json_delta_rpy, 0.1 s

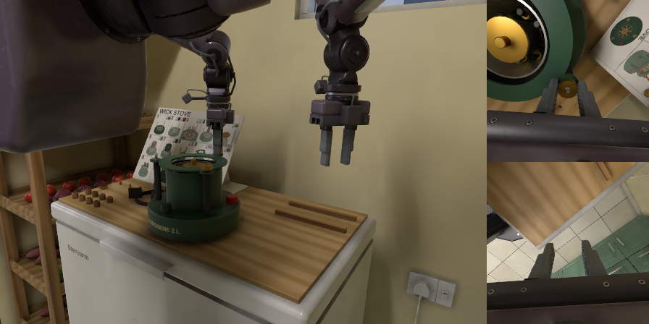R 459 -321 243, -1 1 -100, 74 -67 -1, 39. L 577 36 200, 0 1 -100, 92 39 0, 27. Base. Camera -220 -451 407, 86 44 -25, 46 -89 2

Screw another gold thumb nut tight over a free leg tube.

{"left": {"rotation": {"roll": 0.0, "pitch": 0.0, "yaw": -2.0}, "grip": 0.13}}
